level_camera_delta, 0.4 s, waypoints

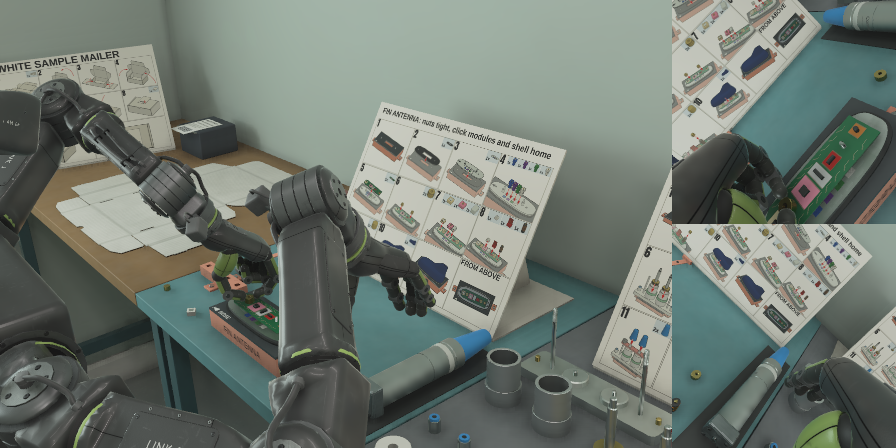R 15 489 824, 0 100 1, 69 -1 73, 96, tips 15 -12 123, 21 106 124, 4 106 125, -13 107 122, -28 104 102. L -170 587 1078, -3 100 -1, -93 -4 -36, 3, tips 17 -33 107, 19 -58 108, 7 -44 68, -10 -41 60, -21 -40 55. Base. Camera 641, -2 40 92, 100 6 0

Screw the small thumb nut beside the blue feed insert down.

R500500501t500500500 L502500498497582498497t501492496i502508496m500499498r499499498l500499498 B500500500
